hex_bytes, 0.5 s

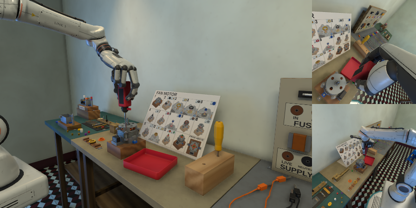R -135 97 781, 0 100 -4, 87 -2 -50, 35, tips 25 37 176, 34 94 178, 9 93 177, -15 62 79, -32 60 72. Base. Camera 366, 0 17 99, 100 1 0

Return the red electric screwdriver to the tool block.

7FB8077F17FC80F789DA37E07F3809800800800800800800800800800800800800800800800
